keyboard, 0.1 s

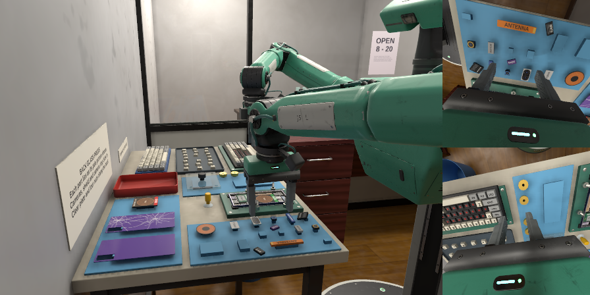R 104 260 993, 0 100 0, 15 0 -99, 36. L 107 315 617, 3 100 6, -99 4 -15, 75. Base. Camera 377, 0 27 96, 100 1 0

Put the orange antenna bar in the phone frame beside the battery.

L> d7 f1 s18 k1 j1
